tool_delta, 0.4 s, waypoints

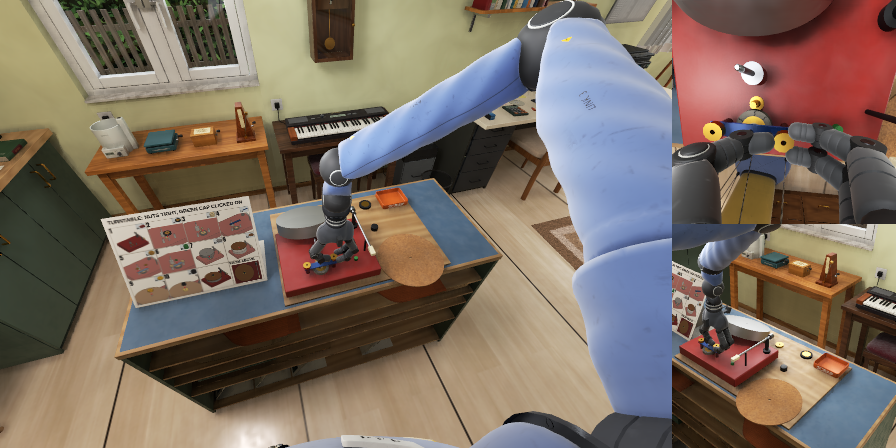R -8 723 537, -4 100 1, 96 3 29, 13, tips 0 -22 159, 15 14 160, -15 13 160. Base. Head -7 46. Camera 1681, 0 72 69, 100 0 0

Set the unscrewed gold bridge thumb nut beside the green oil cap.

R491514489499500558487t500506497i500494497m500496498 B500500500
